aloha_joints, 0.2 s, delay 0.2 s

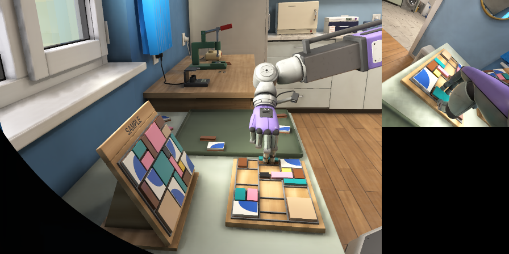R joints -10 78 141 44 -70 -90, 652 241 815, 6 10 -99, 5 99 10, 19, tips 15 30 122, 23 64 123, 6 63 123, -8 28 64, -17 31 56. Torso joints 630. Base. Camera 777 1093 1205, 9 -94 -33, -100 -8 -4
[-0.179, 1.367, 0.141, 0.767, -1.223, -1.572, 0.20, 0.015, 0.030, 0.122, 0.023, 0.064, 0.123, 0.006, 0.063, 0.123, -0.008, 0.028, 0.064, -0.017, 0.031, 0.056, 0.630, 0.000, 0.000, 0.000]

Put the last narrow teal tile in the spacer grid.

[-0.200, 1.380, 0.150, 0.680, -1.251, -1.498, 0.04, 0.016, 0.042, 0.118, 0.022, 0.059, 0.122, 0.005, 0.057, 0.121, -0.008, 0.028, 0.064, -0.016, 0.031, 0.057, 0.630, 0.000, 0.000, 0.000]
